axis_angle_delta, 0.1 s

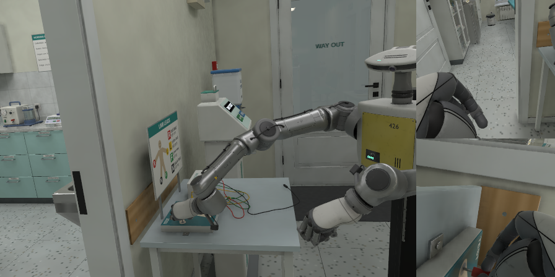R 814 -343 61, -18 -85 -50, 98 -21 0, 0, tips 18 41 122, 19 60 123, 7 48 67, -11 46 60. L 601 207 185, -9 -42 -90, -97 22 0, 10, tips 17 -32 123, 18 -70 124, 7 -47 80, -11 -43 71. Base. Camera 1110 829 652, -34 -91 -23, -93 37 -8

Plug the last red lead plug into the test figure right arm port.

right position: -0.1 0.1 -0.3; rotation: 0.23 -0.49 0.84 0.1; gripper: 0.0; thumb: 0.2 2.5 -1.4; index: 0.5 -2.1 -1.2; ring: 0.0 -0.1 0.1
left position: 0.0 0.0 0.0; rotation: 0.98 0.20 0.01 0.1; gripper: 1.0; thumb: 0.0 0.0 0.0; index: 0.0 0.1 0.0; middle: 0.0 0.0 0.0; ring: 0.0 -0.1 -0.1
base: 0.0 0.0 0.0
